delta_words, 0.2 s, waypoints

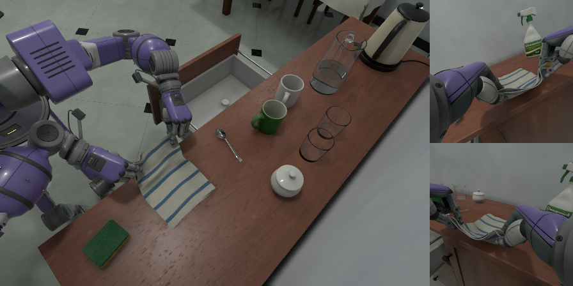R -160 645 299, 49 84 24, 75 -26 -61, 0, tips 15 37 125, 16 52 126, 7 45 63, -10 43 56. L -70 644 398, -7 89 -44, -57 33 75, 0, tips 15 -38 125, 19 -51 126, 7 -45 63, -10 -43 56. Camera 1545, 7 85 52, 100 -8 0

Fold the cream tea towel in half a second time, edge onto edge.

R right 9 up 9 near 9 tipaway 4 tipleft 1t502517494i503487494m500500501r500500500 L right 10 up 9 near 9 tipaway 1 ccw 2 tipleft 6t501484495i500514495m500500500r500500500
